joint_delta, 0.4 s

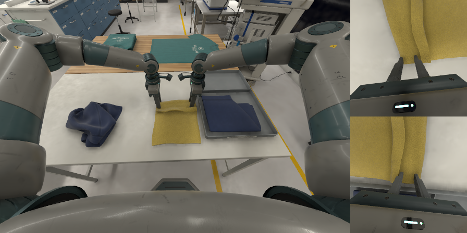R joints 99 25 -116 97 -84 64 -21, 615 -101 841, 0 5 -100, 100 0 0, 38. L joints 98 25 -115 97 -84 65 -21, 613 100 840, 0 -5 -100, -100 0 0, 38. Torso joints 669. Base. Head 0 54. Camera 129 0 1383, 58 0 -82, 0 -100 0

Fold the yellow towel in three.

R501504498517494498514513 L502504499517495498513513 B500500500
